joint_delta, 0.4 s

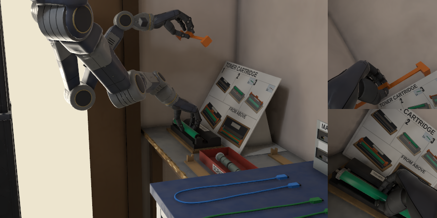R joints -40 49 -30 33 -19 -53 75, 555 211 55, 13 11 -98, 99 1 13, 19, tips 15 28 125, 22 62 126, 4 63 125, -12 64 121, -27 59 109. L joints 14 20 -5 122 16 -56 -5, 561 218 406, 76 -9 -64, -65 0 -76, 7, tips 15 -35 124, 20 -57 126, 4 -58 125, -13 -58 122, -28 -54 109. Torso joints 673. Base. Camera -38 -1297 557, 30 92 -26, 95 -32 -1

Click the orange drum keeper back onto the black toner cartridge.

R507490501507497515509485t501511497i500493498m500498499r500499500l500500500 L500500500500500500500493t501482493i500514495m500503499r500501500l500500500 B500500500
